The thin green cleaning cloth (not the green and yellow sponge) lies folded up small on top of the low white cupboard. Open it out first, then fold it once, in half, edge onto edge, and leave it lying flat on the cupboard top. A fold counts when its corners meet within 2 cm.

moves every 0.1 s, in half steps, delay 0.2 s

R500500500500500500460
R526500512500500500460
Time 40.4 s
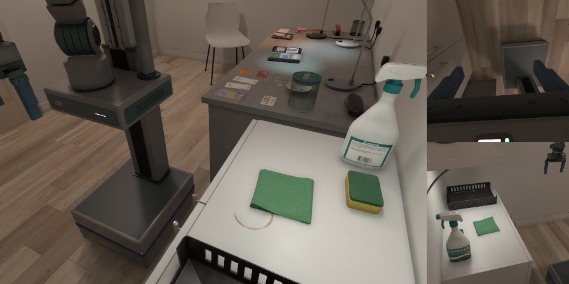C537 R402560359500600500409500542110e393461437

R564500530500500500460
R590500542500498500461
R597504544
R596506540
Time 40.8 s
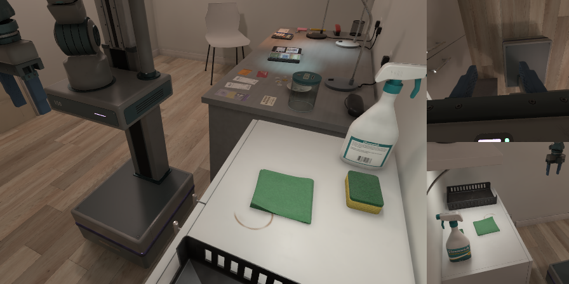C537 R411560364500600500409500542049e394460438

R598506536
R599508535
R598510530500498500500
R600512526
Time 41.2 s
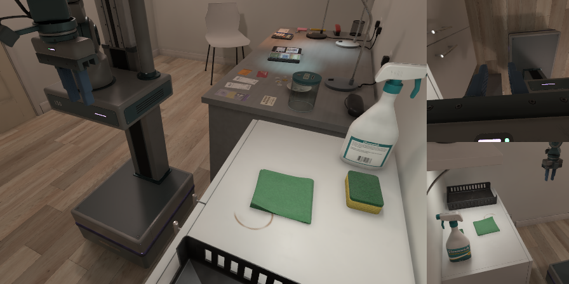C537 R433561372499600500409499541031e398460441

R600516523
R602520519502498499500
R601522515
R600524508499498498500
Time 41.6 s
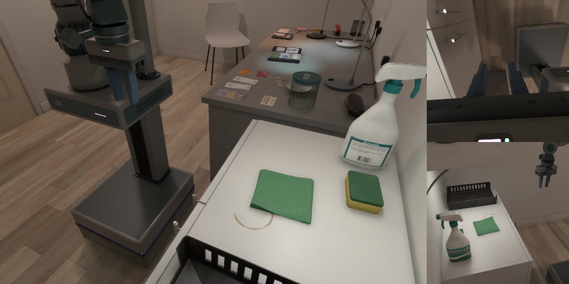C537 R454564378499600500409499540031e405462438

R599528503
R598532499500498500500
R597534492
R595538486499498498500
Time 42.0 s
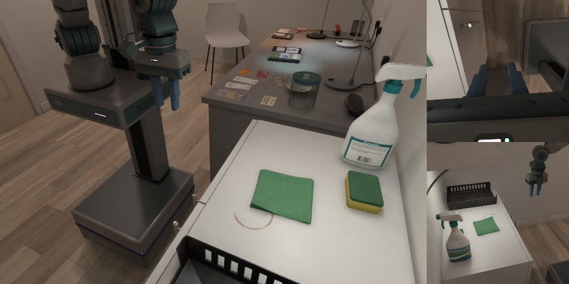C537 R476570380500600500408500539031e417467430

R593540480499498498500
R590544474
R588548471500498500500
R585550468499496498500
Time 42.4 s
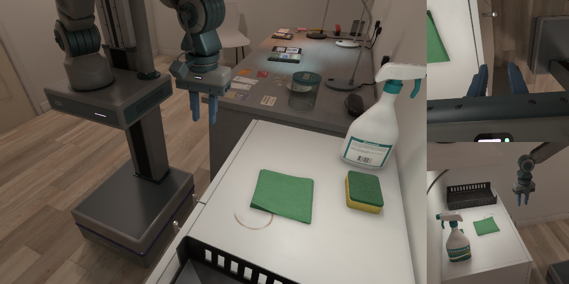C537 R497578376500600500408500538031e431478422

R583550465
R575550461499498498500
R561550457
R540546451
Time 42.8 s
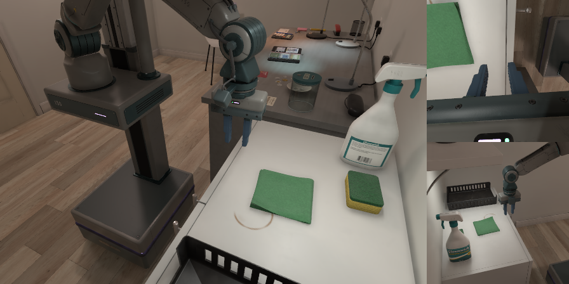C537 R518591368500600500407500537031e449501412

R522542445
R510530455499498498500
R503514479
hold
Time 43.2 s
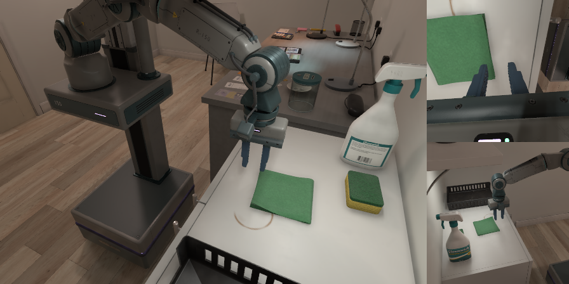C537 R524599358500600500407500536031e455514408

R498498501500500500500
hold
hold
R508516494500498500500
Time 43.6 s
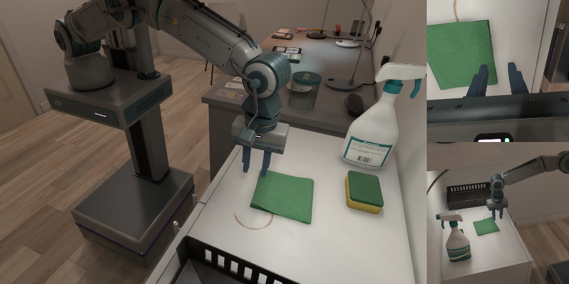C537 R524600357500600500407500536031e455518406

R522544482500492500500
R522554482500492500500
R511540491500494500500
R502516499
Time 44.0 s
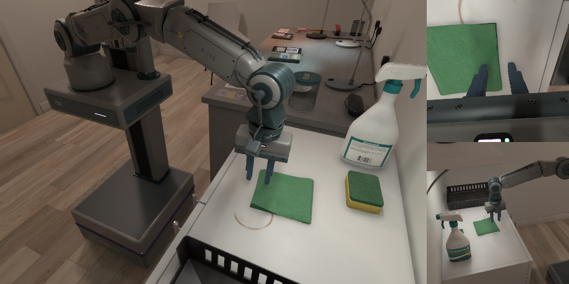C537 R527607354500600500405499532031e458529405

hold
R500502500
hold
hold
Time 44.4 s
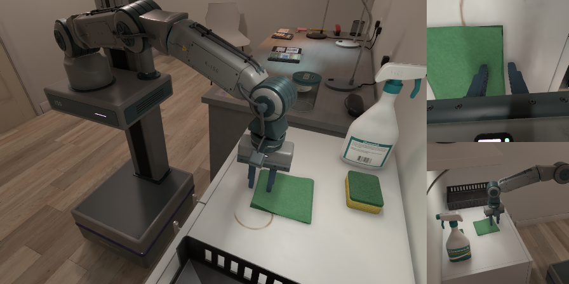C537 R528610354500600500405500531031e459531405

hold
R500504500
R500506500
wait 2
R494504518500502500500
R488504539500504500500
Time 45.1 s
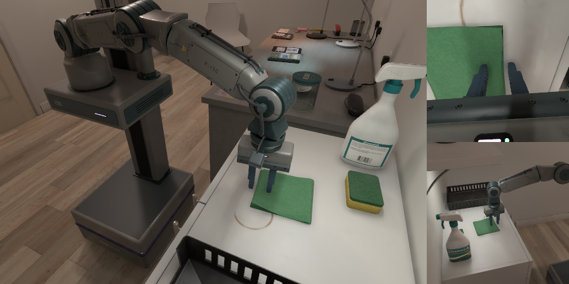C537 R528610354500600500405500531031e459531405

R482504559501506502500
R478504570501508502500
R477504576501508502500
R479504578501508502500
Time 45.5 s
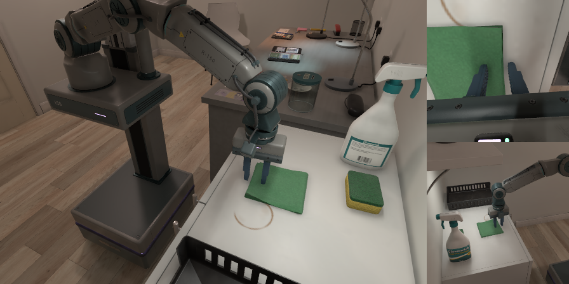C537 R525610363501600500406501534031e457521407

R479504578501508502500
R477504576501508502500
R481504565501506502500
R487504550501506502500
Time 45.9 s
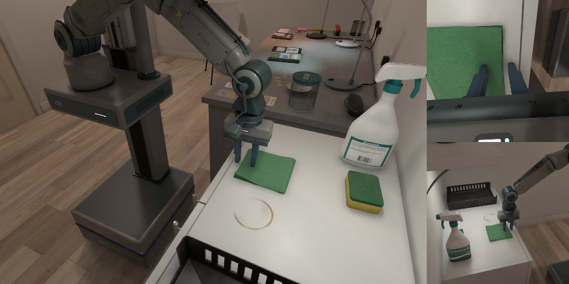C537 R521610379501600500408501540031e455506414

R492504528
hold
hold
hold
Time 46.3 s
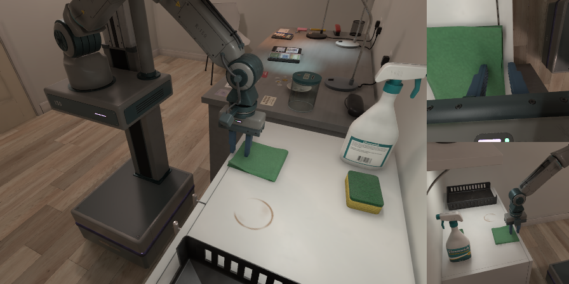C537 R518610388501600500410501543031e454500419

R500500503
R500496503
hold
hold
hold
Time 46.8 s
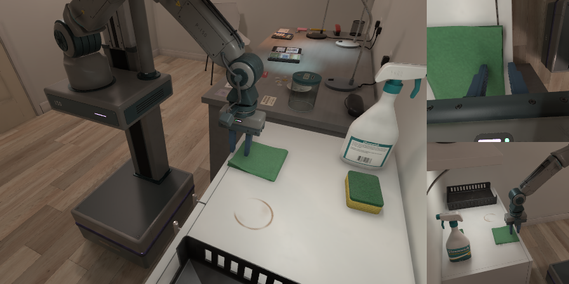C537 R518610388500600500410500543031e454500419

R499500498500500500469
hold
hold
R498502501
hold
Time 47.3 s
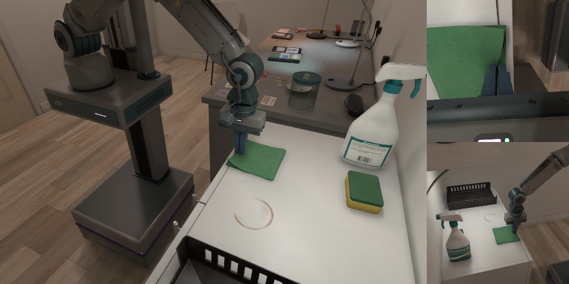C537 R518609388500600500410500543002e454500419

hold
R507472496
R515446493
R513456494
hold
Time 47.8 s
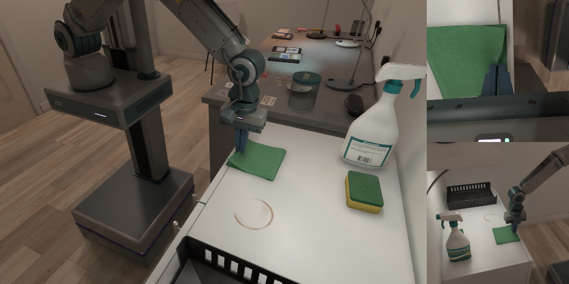C537 R520605387500600500410500543002e454499420

hold
hold
R522462489
R547428479
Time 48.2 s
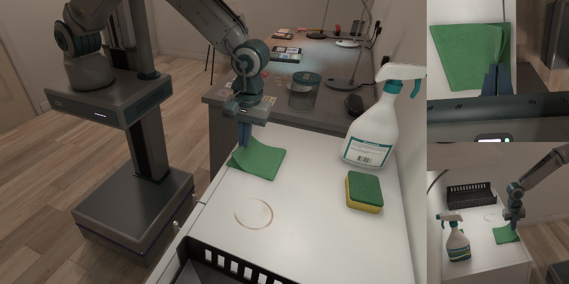C537 R521602387500600500410500543002e453498420

R565422472497500497500
R576436466496498493500
R586448460495498488500
R590464459492500484500
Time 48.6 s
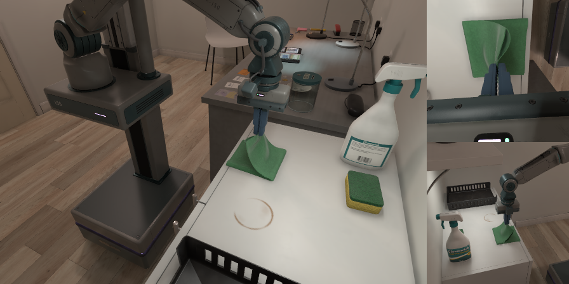C537 R534587381502600499410503542002e457503420

R583490462488500476500
R576514466484500469500
R567530468483500464500
R562540469485500466500
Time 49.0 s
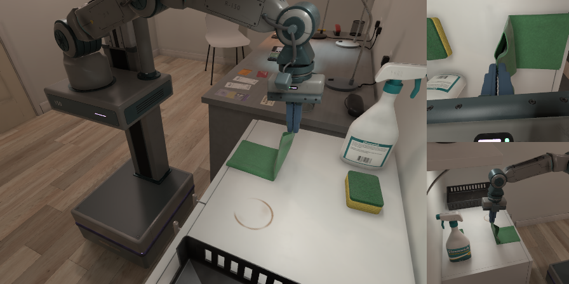C537 R550583373515599493411517542002e463514419

R555548472484500469500
R548556476484500469500
R539558481486500470500
R533556483488500476500
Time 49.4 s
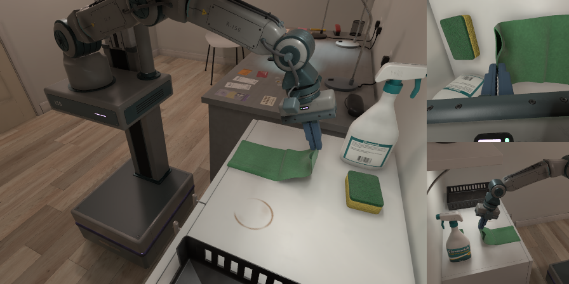C537 R563592367538591482418542539002e464519418

R528554487490500482500
R524546491492500484500
R512526495
R503508497
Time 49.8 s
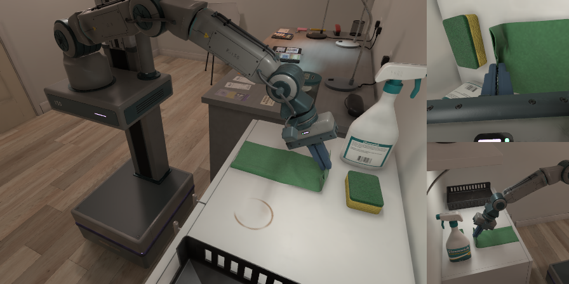C537 R570604364552582475426557535002e466525416

hold
hold
R498498501500500500518
hold
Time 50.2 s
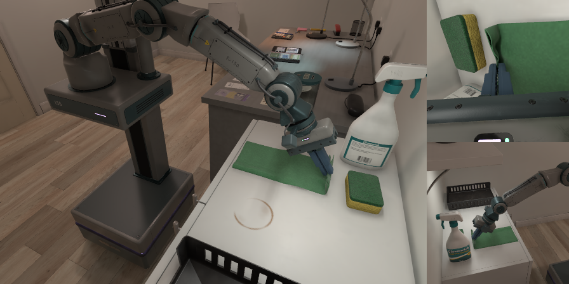C537 R571606363554580474428560534002e466527416

hold
hold
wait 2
R497498500
R488482505
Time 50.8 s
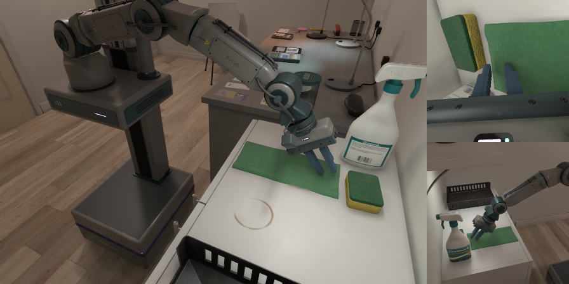C537 R571606363554580474428560534020e466527416

R476466509500498500500
R472464516499490508500
R474474516500480518500
R477482519499474524500
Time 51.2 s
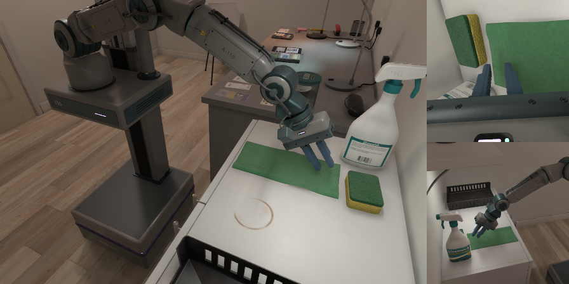C537 R567601365554580475427560533020e464521416

R475482520499474524500
R476482525499474524500
R478482524501474526500
R476484525501474526500
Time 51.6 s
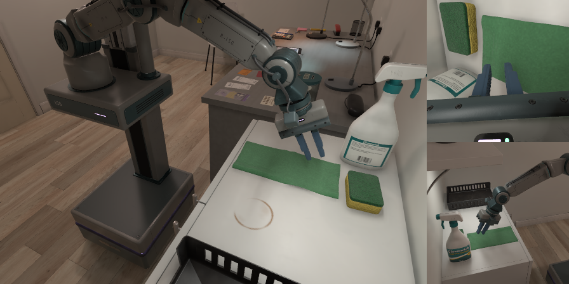C537 R562597369543588483413546517020e462517415

R475486526499474524500
R475488526499474524500
R475490526499472524500
R475496523499472521500
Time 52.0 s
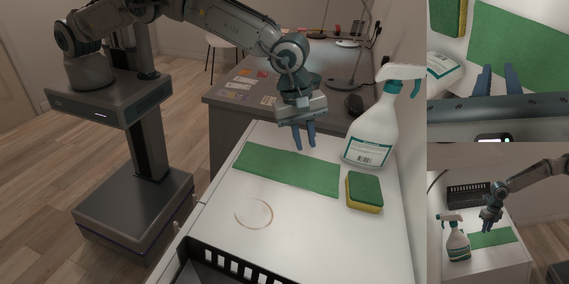C537 R556593375527596490404527496020e463517417

R474498522498472520500
R474500522500468516500
R475502523501466510500
R474506522501466507500
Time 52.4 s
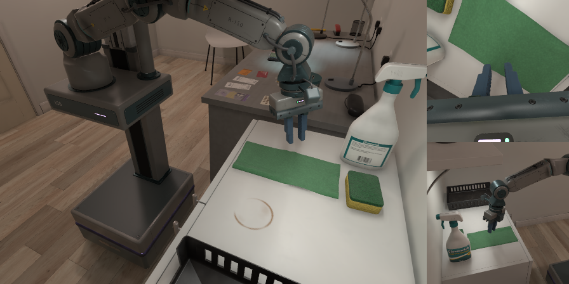C537 R551593379516599493404514477020e464517418

R472506523501466507500
R472510523501466507500e485484489
R474510522501464507500
R473512520501464507500
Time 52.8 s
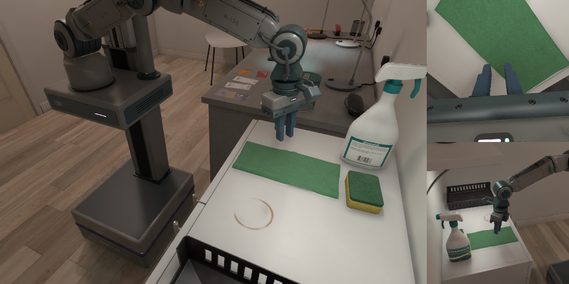C537 R546594384511599497412508453020e461513417

R472510523501466507500
R472510523499466508500
R473512520499466508500
R474514522501466507500
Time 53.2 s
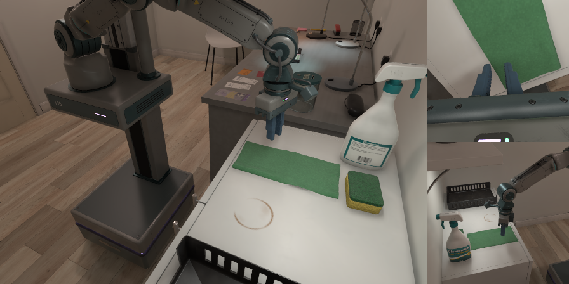C537 R540596389506600499428504431020e458509416

R471512522501466507500
R466516525501468504500
R465520529500472503500
R475514520501484502500
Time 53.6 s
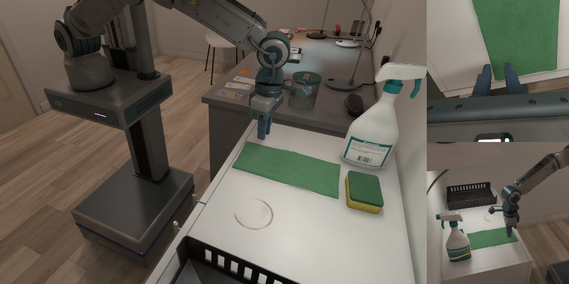C537 R534599394501600500448500415020e456507415

R491504508501494502500
hold
R500500500
R500502500
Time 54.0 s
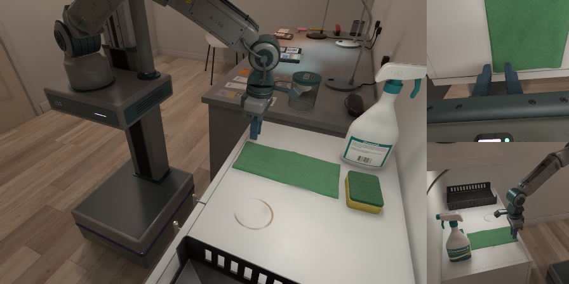C537 R530602397500600500458500409020e454504415

R497526503503500497500
R493548504505500496500
R493542504
R497522500502500499500
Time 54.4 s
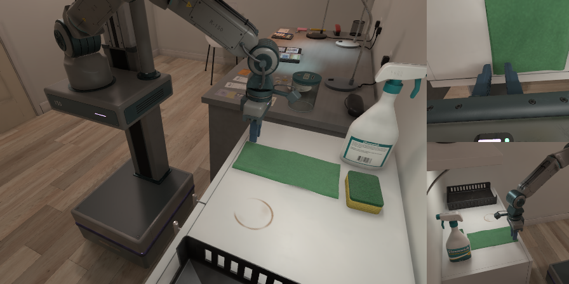C537 R529606398501600502458502409020e454505414

R498508501
hold
hold
R500504500501500502497
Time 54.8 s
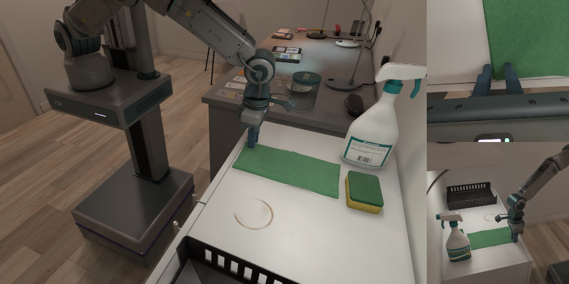C537 R529610398502600503458503409020e454507413

hold
R498504501500500500497
hold
R500504500502500499497
hold
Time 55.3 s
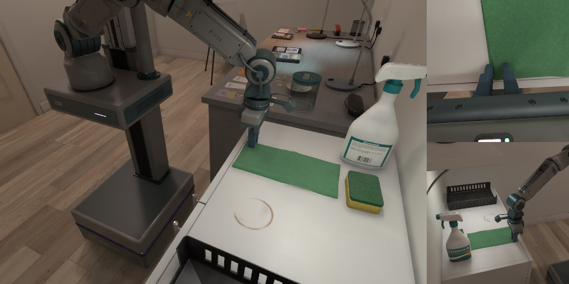C537 R529610398501600503458503409014e454507413

R500504500500500500497
hold
R498504501500500500497
hold
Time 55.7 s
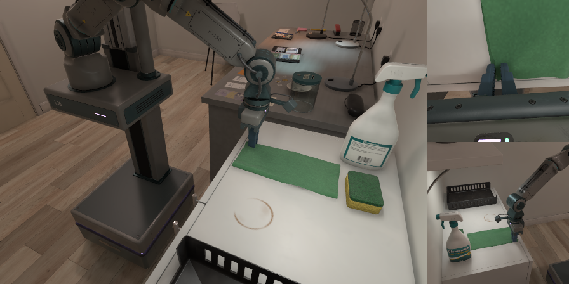C537 R529610398501600503458503409009e454507413

R499506498
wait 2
R498492494498500501500
R497478487497500503500
R497468484497500503497
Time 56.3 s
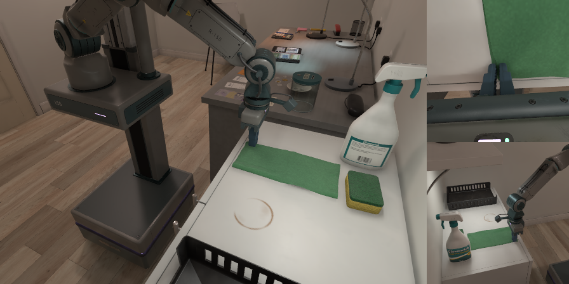C537 R529610398502600503458504409005e454507413

R498466486496500501500
R499478493
R499492498498500501508
R500500500
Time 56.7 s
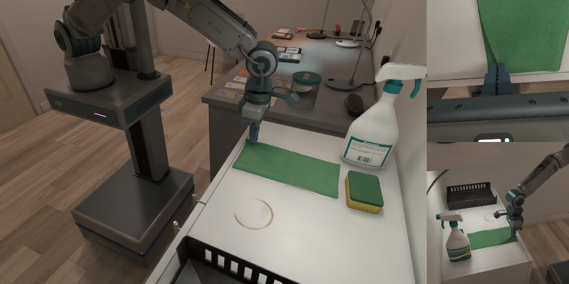C537 R529604395500600501458501409001e453504413

hold
hold
hold
R498464473
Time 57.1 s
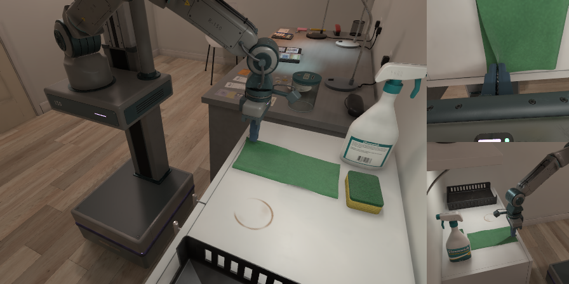C537 R529603395500600500458500409002e453504414

R497430443
R493424423
R489440415
R481460409
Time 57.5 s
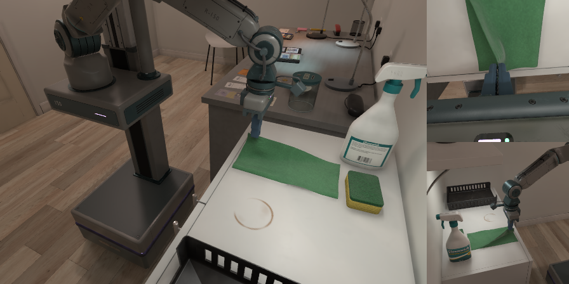C537 R528593387500600500458500409002e451503413

R468478405
R454500408
R447518414502500499500
R447532430505500496500
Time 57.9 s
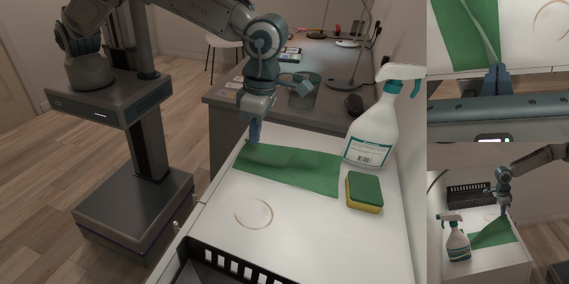C537 R523586366500600500458500409002e448506407

R453538443509500495500
R457546458512500495500
R462550464513500494500
R469546472515500493500
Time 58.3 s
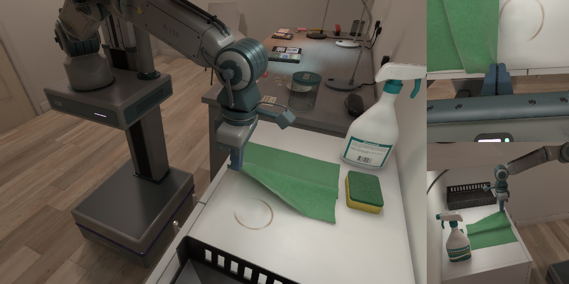C537 R512593352502600505458506410002e441511398

R475538479518500490500
R483532488518500490500
R486528493516500492500
R493518495511500494500
